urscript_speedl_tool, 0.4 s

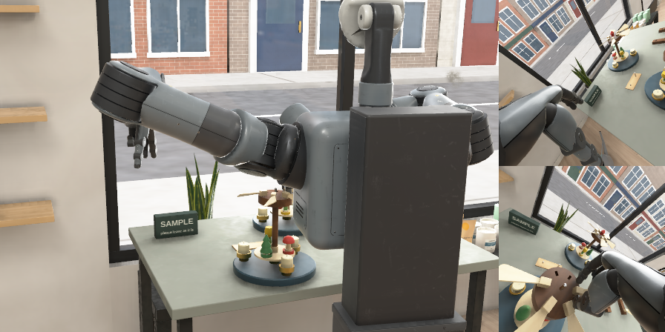R 103 445 1574, 1 100 3, 2 -3 100, 11, tips 17 27 123, 25 65 125, 6 43 75, -13 40 67. L -261 358 1532, 1 100 0, -10 0 -100, 96, tips 17 10 123, 29 -103 124, 6 -103 124, -13 -40 66. Base. Camera 670, 0 24 97, 100 -1 0

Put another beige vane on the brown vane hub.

speedl(in_tool([-0.023, 0.016, -0.076, 0.01, 0.01, 0.00]), a=5) # right
rq_move(211) # right
set_thumb([0.000, -0.004, 0.000]) # right
set_index([0.000, 0.005, 0.000]) # right
set_middle([0.000, 0.000, 0.000]) # right
set_ring([0.000, 0.000, 0.000]) # right
speedl(in_tool([0.000, 0.000, -0.001, 0.00, 0.00, 0.00]), a=5) # left
rq_move(0) # left
set_thumb([0.000, 0.000, 0.000]) # left
set_index([0.000, 0.000, 0.000]) # left
set_middle([0.000, 0.000, 0.000]) # left
set_ring([0.000, 0.000, 0.000]) # left
set_base([0.000, 0.000, 0.000])
